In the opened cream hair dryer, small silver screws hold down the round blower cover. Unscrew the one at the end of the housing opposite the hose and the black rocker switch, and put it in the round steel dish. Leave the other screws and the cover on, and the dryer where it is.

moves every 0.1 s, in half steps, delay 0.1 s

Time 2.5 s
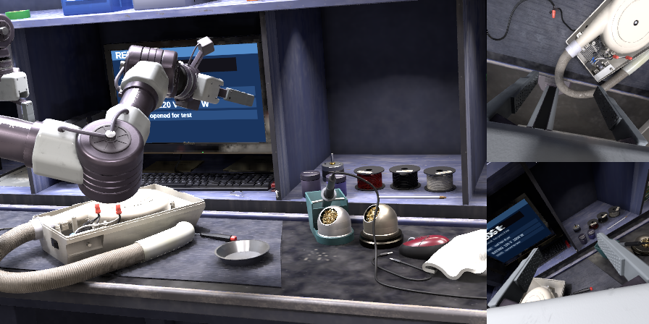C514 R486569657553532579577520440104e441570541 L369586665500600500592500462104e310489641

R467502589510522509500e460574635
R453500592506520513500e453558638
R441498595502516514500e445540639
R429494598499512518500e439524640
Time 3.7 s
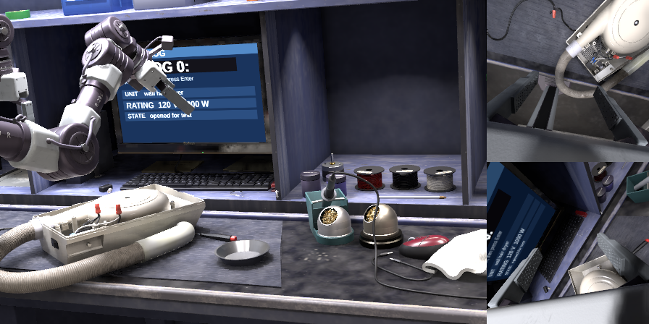C514 R457578701550571549538533414104e408581613 L369586665500600500592500462104e310489641

R471568464468512542500e480468530
R465560465472508541500e484472524
R460554469475506537500
R460542474479504531500
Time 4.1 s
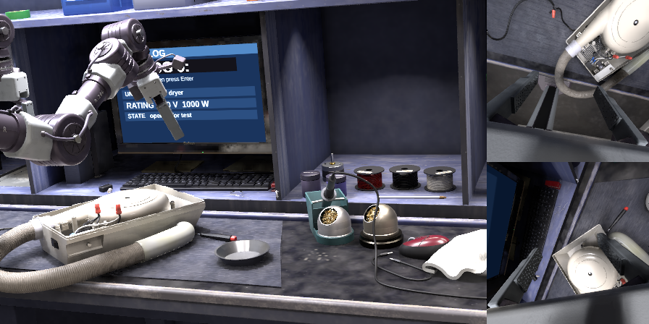C514 R452592695529591529523523406104e404576619 L369586665500600500592500462104e310488641

R462532477481502526500
R468522481487500521500
R474514485491500515500
R483508490495500509500
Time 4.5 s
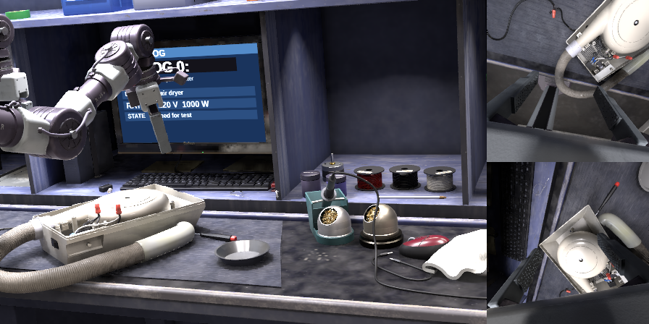C514 R445599691513598518519516403104e402573622 L369586665500600500592500462104e310488641

R491502493
hold
R497498497500500500500
hold
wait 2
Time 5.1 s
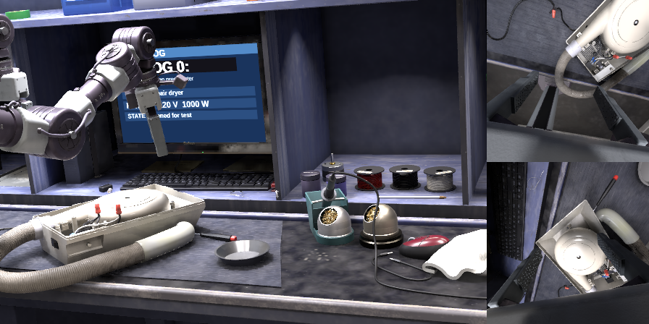C514 R444600691510598516519514403104e401573622 L369586665500600500592500462104e310488641

hold
R494496496
R494494496
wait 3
R497500497 L497500497
R497506497e503502501 L497508497e503516503
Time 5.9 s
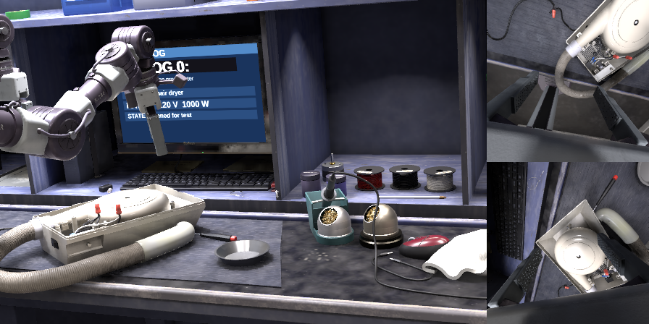C514 R444599690510598516519514403104e401573622 L369586665500600500592500462104e310488641

R497520497e503516501 L495522498e503530503
R497538497e503530501 L496538500e505546502
R497552497e501540502 L496552500e506554504
R495554498e500544500 L497554499e507556506
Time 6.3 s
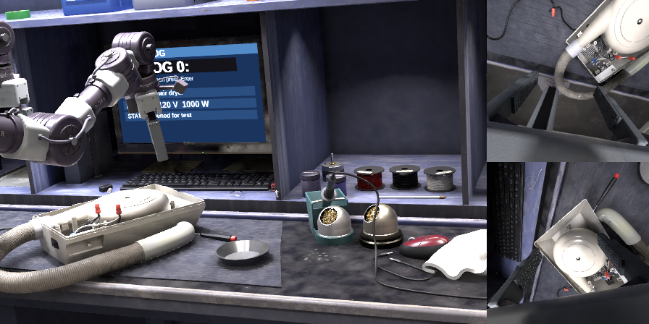C514 R444604690510598516519514403104e401577622 L369591665500600500592500462104e310493641

R495548498e502540499 L497548497e506554504
R495538498e503536501 L497540497e504550500
R497538497e503536503 L497540497e504550500
R497540497e503538501 L495542498e504552500
